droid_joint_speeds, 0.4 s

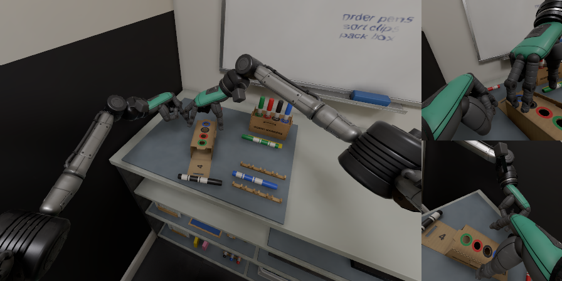R joints 78 18 -63 59 93 -68 -48, 615 -2 112, 1 7 -100, 19 98 7, 91, tips 15 -7 124, 23 96 127, 6 102 125, -9 40 66, -21 39 60. L joints 49 17 -20 67 76 -52 -24, 677 74 103, 12 -62 -78, -81 39 -44, 0, tips 21 -44 80, 18 -48 125, 6 -43 75, -10 -40 66, -23 -39 59. Torso joints 235. Base. Head -2 36. Camera 146 -3 490, 72 -3 -69, -3 -100 0

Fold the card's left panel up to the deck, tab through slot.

[-0.09, -0.08, 0.00, -0.15, 0.00, 0.04, -0.18, 0.09, 0.000, 0.004, 0.000, -0.001, 0.003, -0.001, 0.000, -0.007, 0.000, 0.000, 0.000, 0.000, 0.000, 0.000, 0.000, 0.00, 0.00, 0.00, 0.00, 0.00, 0.00, 0.00, 1.00, 0.000, 0.000, 0.000, 0.000, 0.000, 0.000, 0.000, 0.000, 0.000, 0.000, 0.000, 0.000, 0.000, 0.000, 0.000, 0.000, 0.000, 0.000, 0.000, 0.00, 0.00]
